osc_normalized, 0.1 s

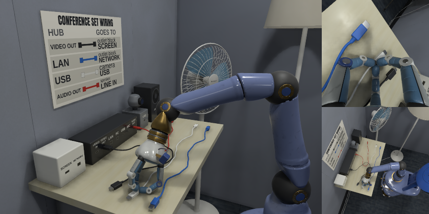R 467 281 6, 14 54 -83, 94 19 28, 6, tips 0 -10 133, 11 6 133, -9 6 134. Base. Camera 156 792 441, 40 -87 -30, -91 -42 0

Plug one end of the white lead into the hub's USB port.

[0.001, 0.000, 0.025, 0.000, 0.000, 0.000, 1.00, 0.000, 0.006, -0.006, -0.012, -0.007, -0.006, 0.007, -0.007, -0.005, 0.000, 0.000, 0.000]
